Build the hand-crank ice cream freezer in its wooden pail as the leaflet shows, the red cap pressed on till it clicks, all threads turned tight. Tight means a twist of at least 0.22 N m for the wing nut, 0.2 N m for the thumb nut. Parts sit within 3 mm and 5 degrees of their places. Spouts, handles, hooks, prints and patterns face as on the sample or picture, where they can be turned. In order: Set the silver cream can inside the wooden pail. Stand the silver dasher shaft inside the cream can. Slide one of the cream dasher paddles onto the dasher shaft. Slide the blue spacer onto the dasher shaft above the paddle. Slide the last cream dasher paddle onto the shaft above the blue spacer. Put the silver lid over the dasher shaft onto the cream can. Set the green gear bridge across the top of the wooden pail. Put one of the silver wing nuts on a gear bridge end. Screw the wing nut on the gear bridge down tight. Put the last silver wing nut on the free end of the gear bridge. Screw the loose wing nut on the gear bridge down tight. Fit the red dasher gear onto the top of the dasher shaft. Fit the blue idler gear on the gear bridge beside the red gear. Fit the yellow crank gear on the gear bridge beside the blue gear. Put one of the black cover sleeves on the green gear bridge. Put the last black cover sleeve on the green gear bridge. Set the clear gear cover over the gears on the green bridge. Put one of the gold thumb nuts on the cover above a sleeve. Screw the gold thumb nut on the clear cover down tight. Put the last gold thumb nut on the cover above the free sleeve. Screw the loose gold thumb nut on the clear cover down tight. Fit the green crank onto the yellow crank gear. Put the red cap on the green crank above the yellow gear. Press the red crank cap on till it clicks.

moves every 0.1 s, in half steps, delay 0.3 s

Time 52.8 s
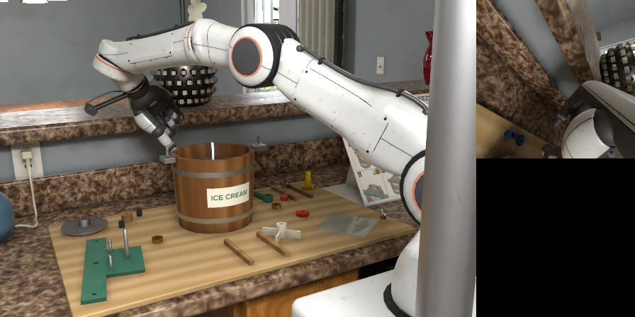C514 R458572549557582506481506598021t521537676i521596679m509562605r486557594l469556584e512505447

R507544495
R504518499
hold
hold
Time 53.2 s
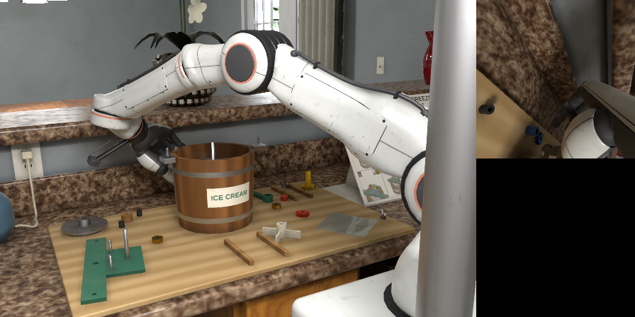C514 R461590547563576512480501598021t521537676i521596679m509562605r486557594l469556584e510508447

R501504502503500501500
R499512503
R499522503
R499524503
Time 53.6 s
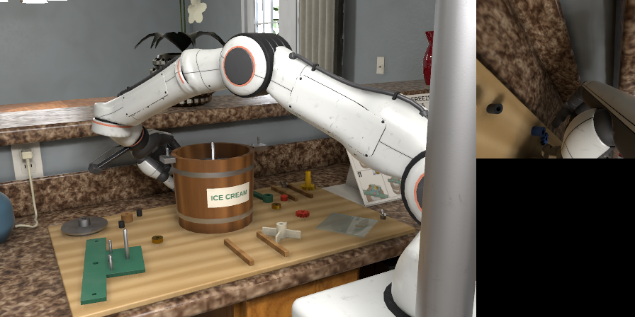C514 R461592548563577513480500598021t521537676i521596679m509562605r486557594l469556584e509508447

R500522500
R502514499
R504506499
hold
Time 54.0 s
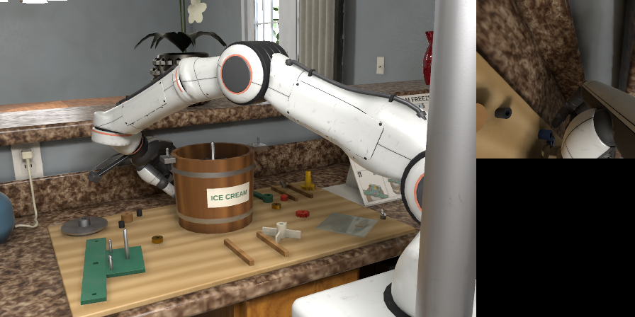C514 R460598548563577513480500598021t521537676i521596679m509562605r486557594l469556584e508511448

hold
hold
Rt500503500i500495499
Rt500505500i500493499
Rt500505500
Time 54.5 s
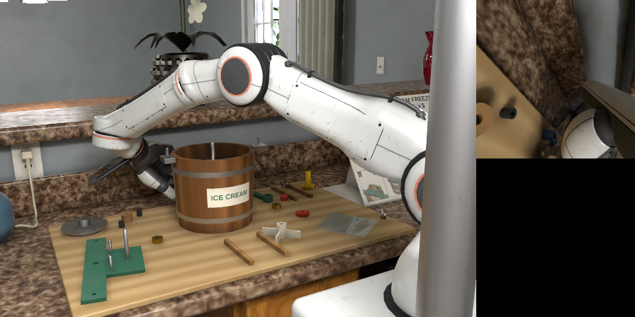C514 R460599548563577513480500598020t521537676i521596679m509562605r486557594l469556584e508512448

Rt500504500i500496500
Rt500504500i500496500
hold
Rt500504500i501496500
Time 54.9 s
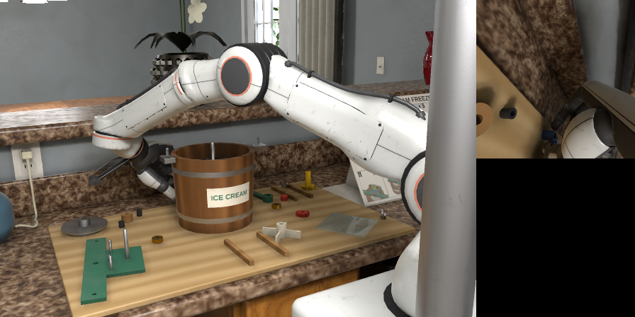C514 R460599548563577513480500598012t522542676i522589678m509562605r486557594l469556584e508512448

Rt500504500i501496500
Rt499504500i500496500
Rt499500500i499500500
Rt500504499i500496499m500500499r500500499l501500499
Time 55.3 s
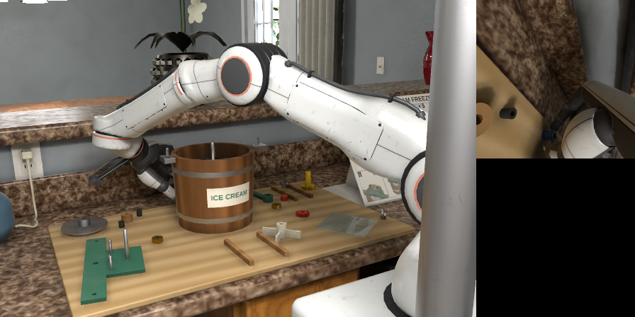C514 R460599548563577513480500598005t522547677i523585678m509562605r486557594l469556584e508512448

Rt501509497i501491497m500500495r500500496l501501496
Rt502512496i502488496
Rm500500495r500500496l501501496
Rt501512497i502488496m500500496r500500496l501501497
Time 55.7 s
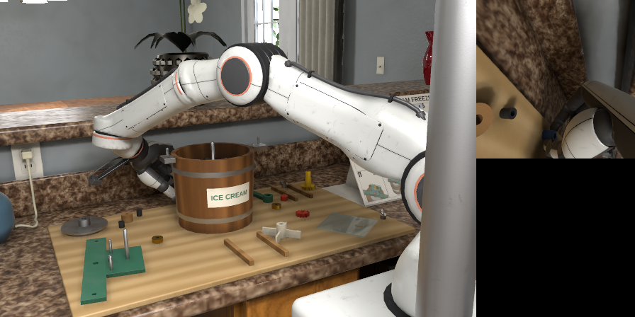C514 R460599548563577513480500598003t521548676i522584678m509562602r486557591l470556582e508512448

Rm500500496r500500496l501501497
Rm500500496r500501496l500501497
R502496499m500500496r500501496l500501497
R502486499m500500496r499501496l500501497
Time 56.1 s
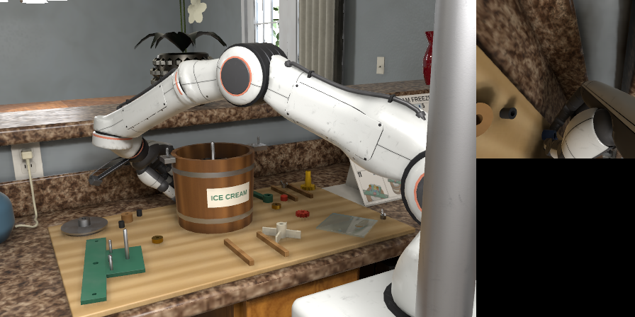C514 R460599548563577513480500598003t522549676i522583678m509563597r486557586l470557578e508512448

R502470499m500500496r499501496l500501497
R500444500500498500500m500500496l500501497
R496422501497498499500m500501496r500502498
R493402503
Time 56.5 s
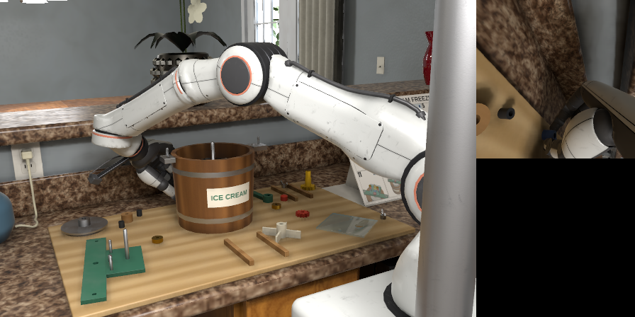C514 R460594548563577513480500598003t522549676i522583678m510563592r486558581l469559574e508510447

R491396504495500498500
R491396499495498498500r499502499
R497396497
R505394490497498499500
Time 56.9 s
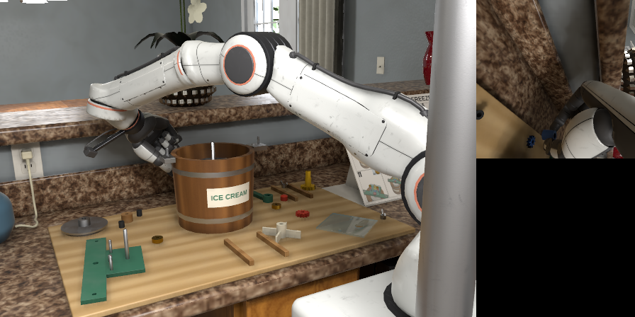C514 R458576549563576512479502598004t522549676i522583678m510564589r486560580l469559572e510508447

R512394482497496499500
R522398474499498498500
R533404468499502498500
R544428459499504498500
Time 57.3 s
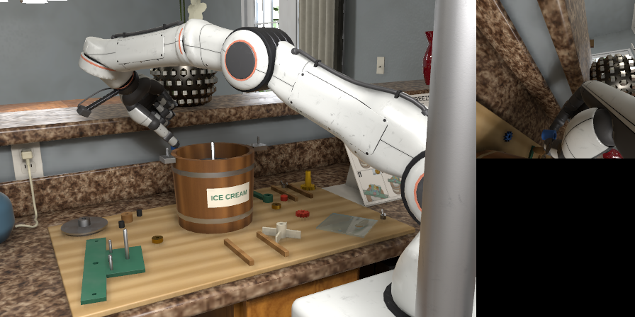C514 R458553547564576513476504597004t522549676i522583678m510564589r485561579l469559572e511503445

R554454451500504500500
R560476445503504501500
R564498443503502501500
R562518444503502501500
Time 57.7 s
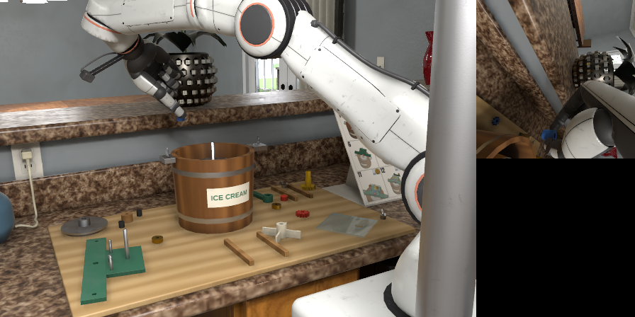C514 R466537539564576512477504597004t522549676i522583678m510564589r485561579l469559572e520487438

R561532447503502501500
R555538453503500501500
R535534469
R517526487
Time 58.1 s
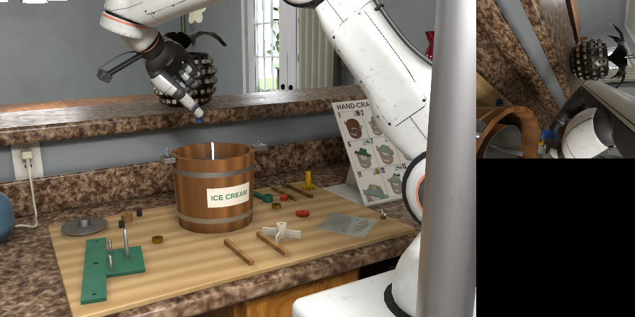C514 R479540527563577514478500598004t522549676i522583678m510564589r485561579l469559572e533472426

R505514496
R504504499
hold
hold
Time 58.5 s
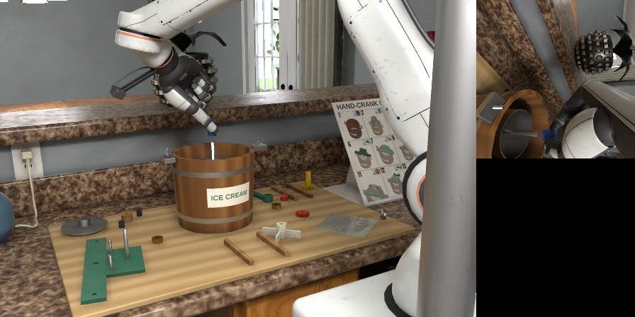C514 R484547523563577515478500598004t522549676i522583678m510564589r485561579l469559572e537469423

hold
R504502499503502501500
R503508497
R503510497503504501500
R503508497
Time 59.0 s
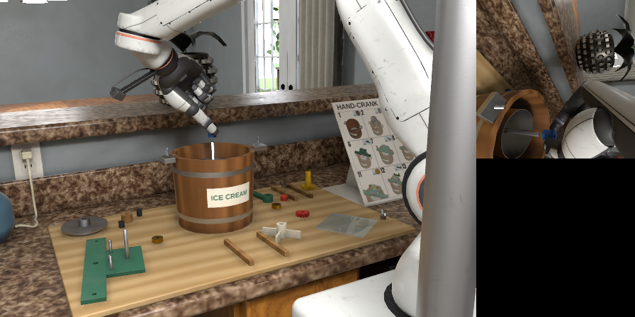C514 R484547523563577514479499598004t522549676i522583678m510564589r485561579l469559572e537469423

R504508499
R504510499
R504510499
R504508499
